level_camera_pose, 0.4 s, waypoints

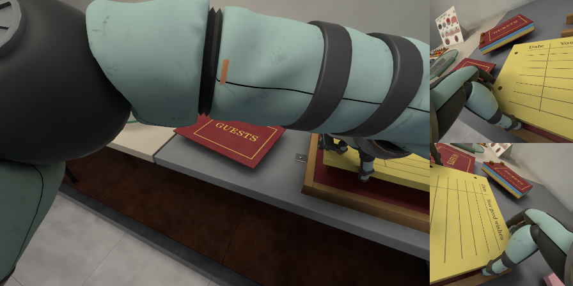R 418 238 278, -28 95 -11, -36 1 93, 51, tips 8 -5 104, 11 80 105, 5 37 53. L 211 240 244, 30 95 11, 38 -1 -93, 49, tips 11 2 104, 10 -82 105, 6 -37 53. Base. Head 6 16. Camera 314, -3 63 78, 100 4 0
R605560320472595489464501593051t500500500i500500500m500500500 L553560311530595511538499407049t500500500i500500500m500500500 B500500500 E500500

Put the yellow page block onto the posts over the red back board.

R604561320471595488464501593036t507511502i501494501 L553561312529595510538498407035t505493501i503510502 E500501
